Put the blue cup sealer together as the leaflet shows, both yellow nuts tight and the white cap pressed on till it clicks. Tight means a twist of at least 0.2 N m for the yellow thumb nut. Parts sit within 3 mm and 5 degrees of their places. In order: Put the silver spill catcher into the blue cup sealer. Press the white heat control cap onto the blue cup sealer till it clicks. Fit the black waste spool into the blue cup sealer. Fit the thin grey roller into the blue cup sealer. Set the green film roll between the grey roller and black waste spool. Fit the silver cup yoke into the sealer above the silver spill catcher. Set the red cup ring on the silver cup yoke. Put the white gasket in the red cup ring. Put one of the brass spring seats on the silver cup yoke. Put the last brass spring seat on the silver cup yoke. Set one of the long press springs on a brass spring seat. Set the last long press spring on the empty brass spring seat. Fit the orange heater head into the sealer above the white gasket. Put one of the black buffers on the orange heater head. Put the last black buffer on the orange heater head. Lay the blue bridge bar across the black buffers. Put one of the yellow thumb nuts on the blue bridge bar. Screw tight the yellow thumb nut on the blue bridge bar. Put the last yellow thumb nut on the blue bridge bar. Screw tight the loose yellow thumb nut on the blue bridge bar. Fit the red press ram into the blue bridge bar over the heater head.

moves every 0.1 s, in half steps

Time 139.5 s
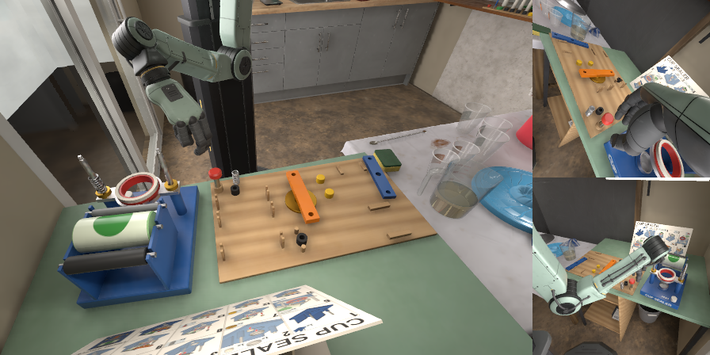C544 R455596383499600500575500433029t519532648i531581650m508581650r486548580e474572465

R558546514500466498500
R570556511500468500500
R572556503500468500500
R564550496500468498500
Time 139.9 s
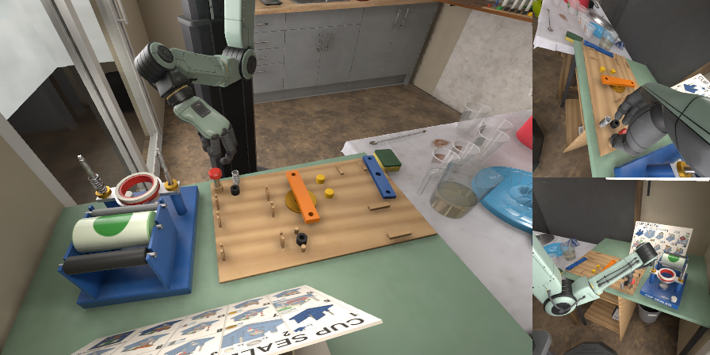C544 R467606386500600500588500452029t519532648i531581650m508581650r486548580e478573468

R546538492500476498500
R530526491500484500500
R516512495500490500500
hold
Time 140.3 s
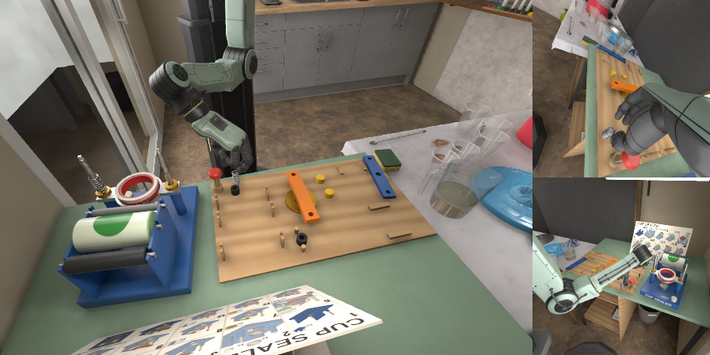C544 R477614384500600501595501468029t519532648i531581650m508581650r486548580e479573466

hold
hold
hold
hold
hold
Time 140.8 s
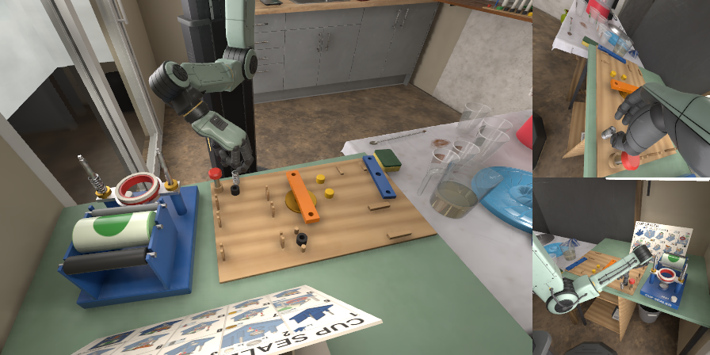C544 R477614384500600500595500468029t519532648i531581650m508581650r486548580e479573466

R502516498
R504534498
R504540500
R502536500498500500500t500501500i500499500m500498500
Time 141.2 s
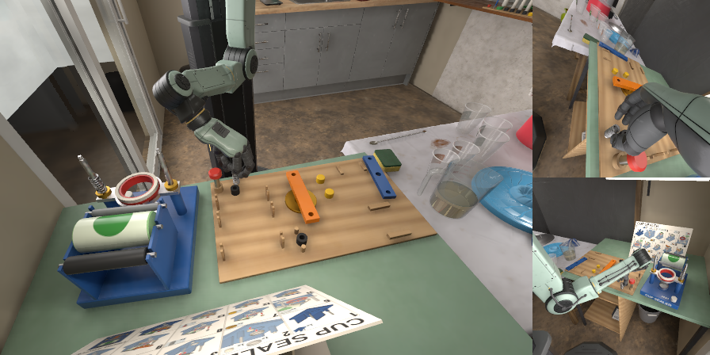C544 R478620384500600501595500468029t519532648i531581650m508581650r486548580e479573467

R500530500t500504500i500496500m500495500
R500522500
R500510500t500504500i500496500m500495500
Rt500503500i500496500m500495500
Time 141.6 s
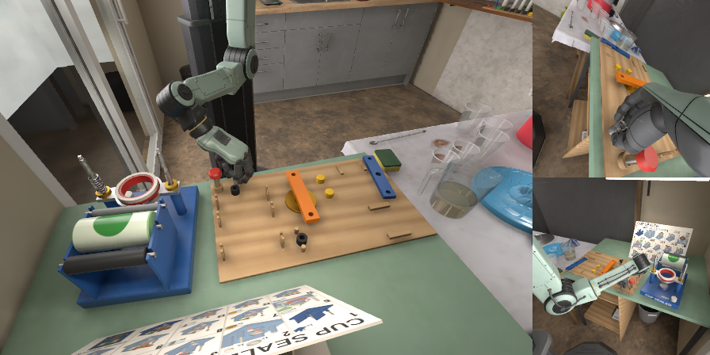C544 R478625384500600500595500468021t519536648i531577650m508576650r486548580e479573468

Rt500503500i500496500m500495500
Rt500503500i500496500m500495500
Rt500499500i499500500m500495500
Rt501500500i499499500m500499500
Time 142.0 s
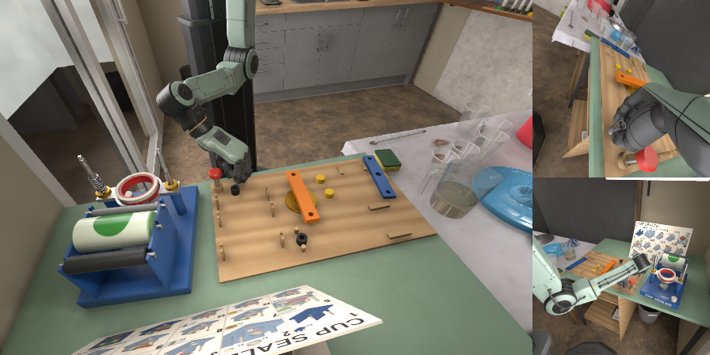C544 R478625384500600500595500468015t519538649i531573650m508571650r486548580e480573468

Rt501506498i499497499m500499498r500500499
Rt501512497i500495499m500498498r500500496
Rt501513497i500494498m500496498
Rt501511497i499494498r500500496
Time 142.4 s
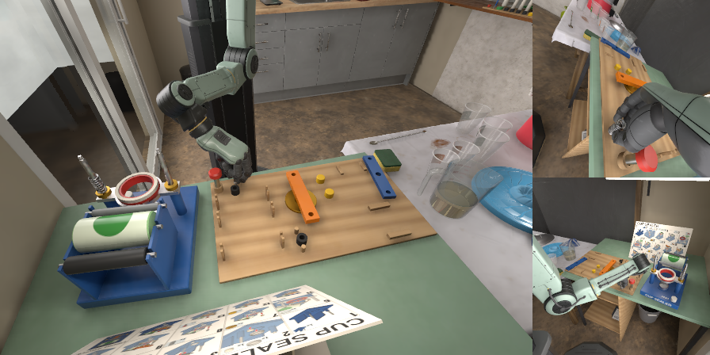C544 R478625384500600500595500468013t519540648i531574650m508569649r486549577e480573468

Ri498492498m500496499r500500497
Rr500500497
R500496500t502510498r500501497
R500476500t502511497i499491497m500496498r500501497
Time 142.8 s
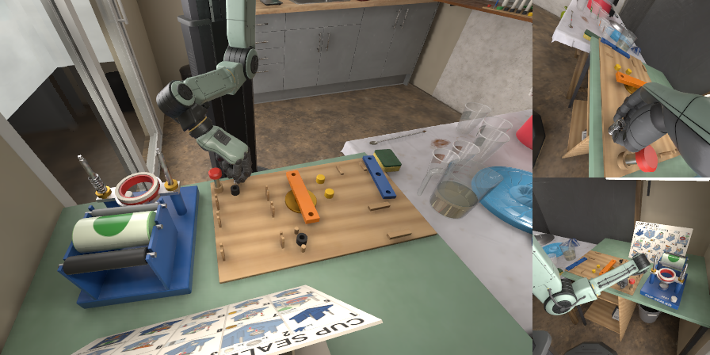C544 R478624384500600500595500468011t519540648i531574650m508567649r486549573e480573468

R498454498500502500500i499490497r500501497
R494434494500504500500t502512497r500501497
R488428490500508500500t502513496i498490497m500497499r500501497
R485442485500520500500
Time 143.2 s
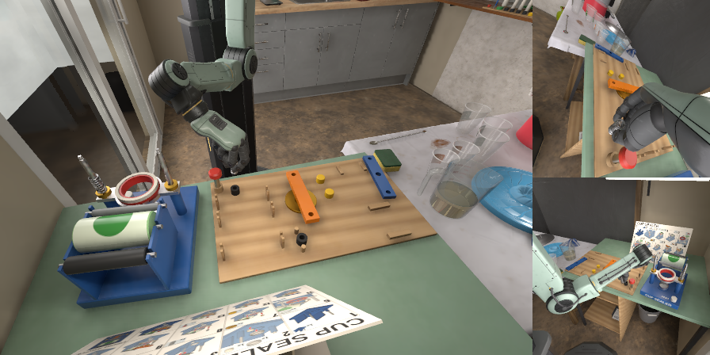C544 R476611383500600499594500465010t519541648i532573650m508567648r486550569e479573466

R485460485502530500500r500501498
R483462483502534498500
R479458479500536500500
R477456477500536500500
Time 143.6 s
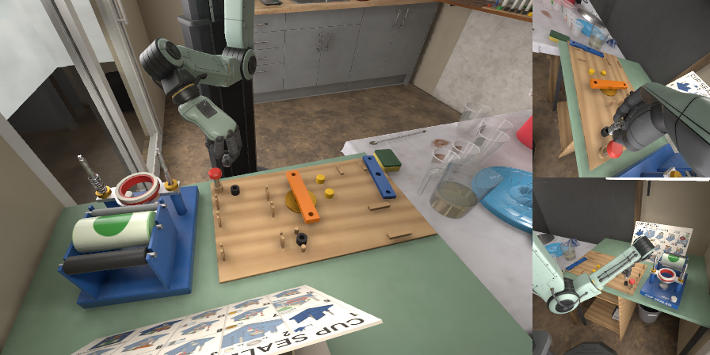C544 R472602379500600500582500443010t519541648i532574650m508567649r486551567e478573465

R477456477500536500500
R477456479500536500500
R477456479500534500500
R477456477498534502500
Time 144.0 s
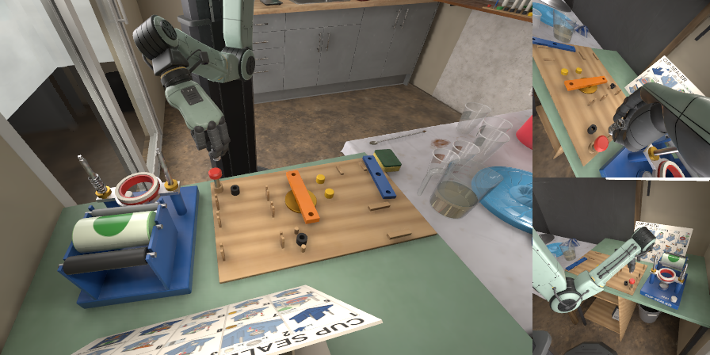C544 R468593374501600500566500424010t519541648i532574650m508567649r486551567e477572463

R477456477498536502500
R477456479500536500500t503512496i497489496
R477456477500534500500
R477456477500534500500
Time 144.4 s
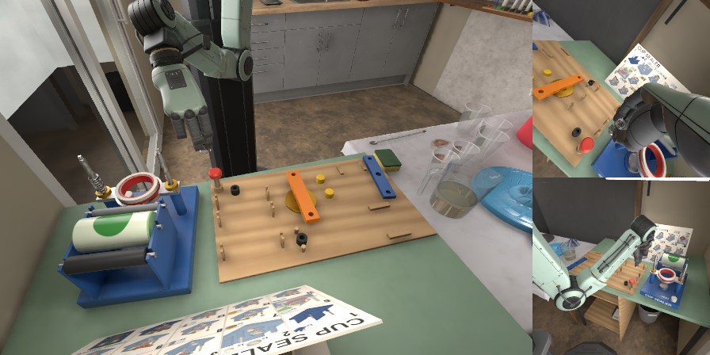C544 R462582369501600500540499408010t519541648i531573650m508566648r486551567e475572460

R479458479500536500500
R479456477500536502500t503513497m500499500
R479458479500534502500
R481464481500534502500
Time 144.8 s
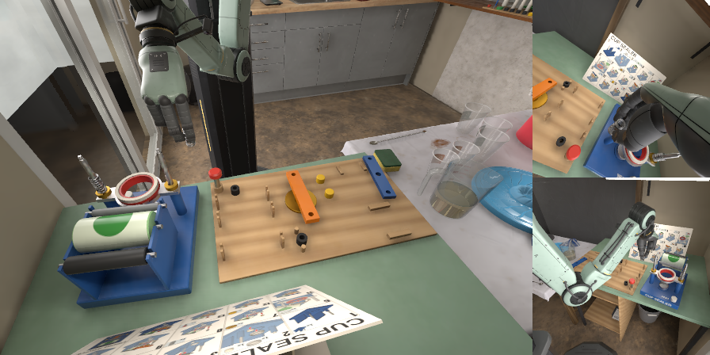C544 R457572364500600500513500401010t519541648i531574650m508566649r486551567e473570454

R483474483500534500500
R477474477500534500500
R469472471500536502500
R463480465500534502500
